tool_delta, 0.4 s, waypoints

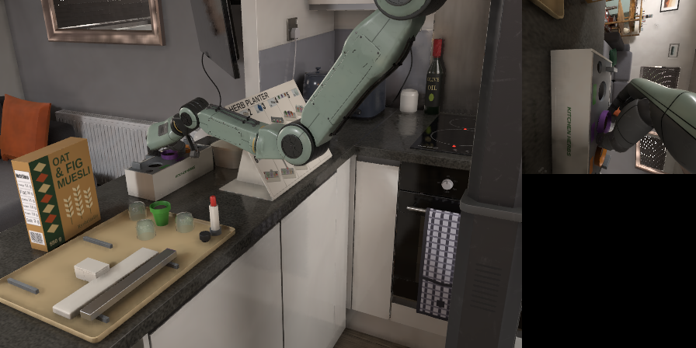R -308 500 1480, 2 65 76, -100 1 1, 31, tips 20 22 149, 19 89 150, 8 54 76, -14 51 68. Base. Camera 603, -1 37 93, 100 4 0

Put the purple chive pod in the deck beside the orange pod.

R503500503500500500485t501510499i501490499m500499501r500499501 B500500500
